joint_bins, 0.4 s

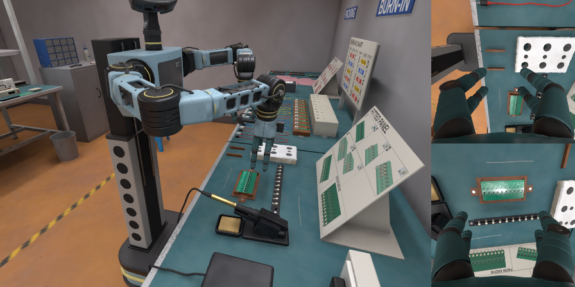R joints 85 44 -84 95 93 -88 -37, 498 -160 148, -3 14 -99, 4 99 13, 112, tips 19 -66 131, 19 66 131, -19 66 131, -19 -66 131. L joints 96 40 -92 119 -85 90 79, 387 98 169, 0 0 -100, 100 0 0, 54, tips 19 35 131, 19 -35 131, -19 -35 131, -19 35 131. Torso joints 680. Base. Camera 551 -860 523, -26 86 -44, 96 29 -1

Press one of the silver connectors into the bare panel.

147 112 101 120 123 134 132 255 128 128 128 128 128 128 128 128 128 128 128 128 127 128 127 128 127 127 128 124 128 128 128 128 128 128 128 128 128 128 128 128 129 128 128 128
